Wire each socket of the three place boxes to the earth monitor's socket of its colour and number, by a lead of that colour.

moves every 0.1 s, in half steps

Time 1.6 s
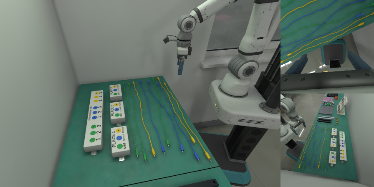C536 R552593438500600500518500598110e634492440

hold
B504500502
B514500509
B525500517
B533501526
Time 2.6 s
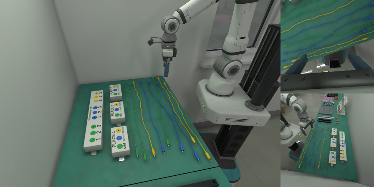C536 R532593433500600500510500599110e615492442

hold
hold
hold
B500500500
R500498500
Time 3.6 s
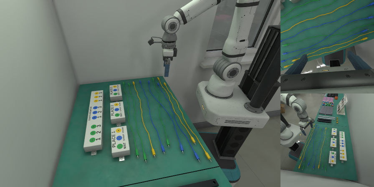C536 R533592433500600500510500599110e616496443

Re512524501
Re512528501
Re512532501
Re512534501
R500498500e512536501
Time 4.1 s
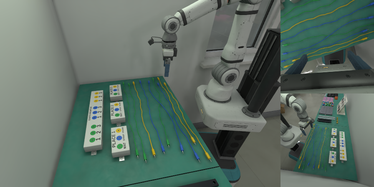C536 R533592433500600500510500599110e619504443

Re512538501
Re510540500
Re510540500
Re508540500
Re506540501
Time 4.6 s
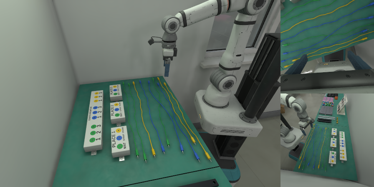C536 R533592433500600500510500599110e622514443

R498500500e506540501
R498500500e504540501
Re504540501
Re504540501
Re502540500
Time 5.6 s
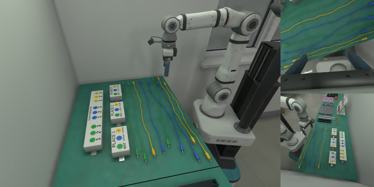C536 R533592433500600500510500599110e624536443

Re496540499
Re496540499
R500502500e496538499
Re496530499
Re496522499
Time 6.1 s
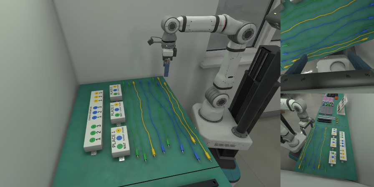C536 R533592433500600500510500599110e623546443

Re498518500
hold
Re498510500
hold
hold
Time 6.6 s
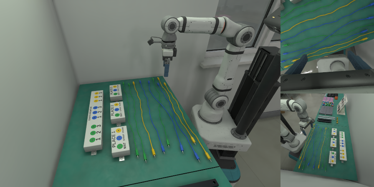C536 R533592433500600500510500599110e623550443

hold
hold
R495508488497506497460
R488514472493512494460
R476526449490518489460
R468538430487526484460
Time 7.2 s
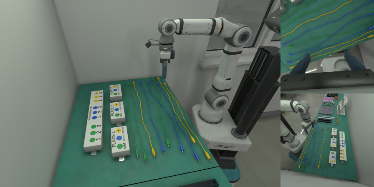C536 R530595427504600495518504598089e618550443

R462544420485530484460
R463542418485530484460
R465542417485528484460
R463544418485528486460
R462544420485530486467
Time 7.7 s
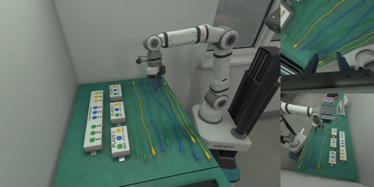C536 R520607405516597480545511589044e600552438

R463544418484530483500
R463544418484530483500
R464544421483530485500
R464544423485530486500
R462546422485530486500
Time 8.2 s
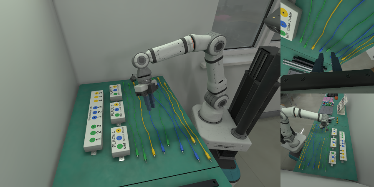C536 R510619383522589461570513570020e584557432

R462548422485530486500
R462548422483530485500
R461550424483530485500
R463552427485530486500
R465556427485530486500
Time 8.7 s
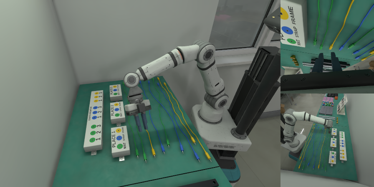C536 R499633362522579443588510547020e571565425

R467558434485530484500
R474554448485530484500
R480544464485528486500
R488532481488522491500
R494522492491516494500
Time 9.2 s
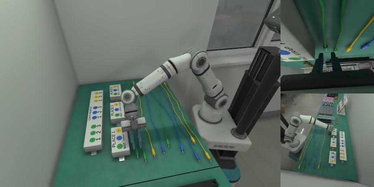C536 R493646349516569429597501522020e564571421

hold
R500502500
hold
hold
R500502500
R498506500
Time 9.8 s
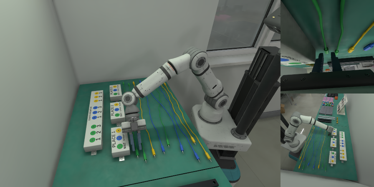C536 R492648349514567427598500519020e563571421

R499510498500498500500
R499512498500496500500
R500512498
R500510500
R502510500
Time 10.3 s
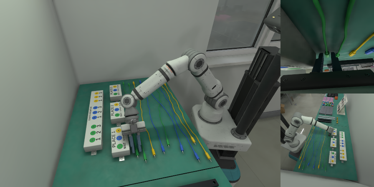C536 R492651348515567427598500521020e562573420

R500512500
R500510500
R500500500
hold
hold
hold
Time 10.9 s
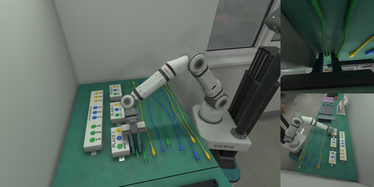C536 R492651348515567427598500521020e561573420

hold
hold
hold
R500498500500500500480
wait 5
R500492500
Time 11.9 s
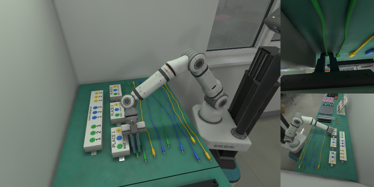C536 R492651348515567427598500521011e562573420

R500482500
R496464501503496505500
R491448504506492510500
R486442505511486515500
R480442505515482522500
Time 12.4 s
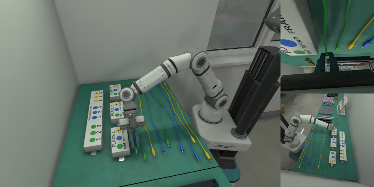C536 R490640349515571431596506527011e564571421

R473444508516480525500
R470446511516478525500
R466452512516478525500
R464454512516478525500
R459458515516480525500
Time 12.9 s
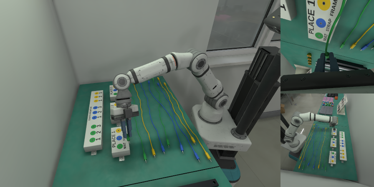C536 R482626352509584446585521548011e562573419

R457464516516480525500
R456470518516478525500
R454474517516478525500
R452478519516480525500
R452482519516480525500
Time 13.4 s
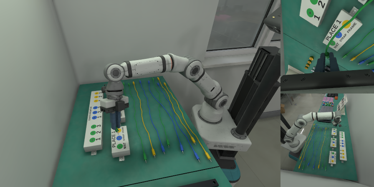C536 R470618357497592461568530567011e555580415

R453484521516478527500
R451488521516478527500
R454490519516480525500
R452494519518480525500
R454494519518478525500
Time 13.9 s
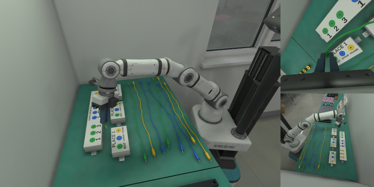C536 R457615363481595474545532584011e549588412

R454498519516478525500
R453502521516480527500
R455504522516480527500
R458508518516480525500
R459516516516480525500
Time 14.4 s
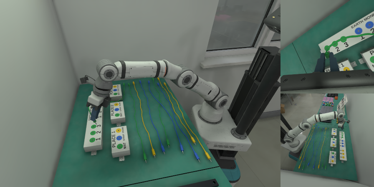C536 R444616368463592483520525595011e548589412

R465524516518478527500
R474532514518478527500
R484542506516480525500
R491548502516480525500
R500542498516478525500
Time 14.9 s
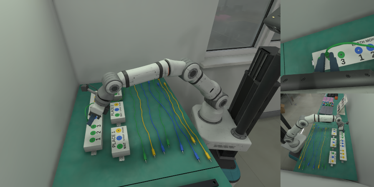C536 R437626371445583488496511599011e555581414

R507532498515480524500
R507522498512484519500
R505514497509490513500
hold
hold
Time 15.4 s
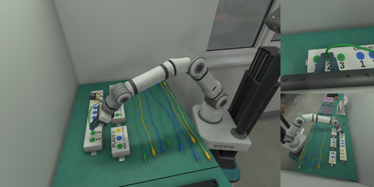C536 R438632371435575489482499598011e560576415

R500500500500500500500
R500500500
R500500502
R501506504
R500514506
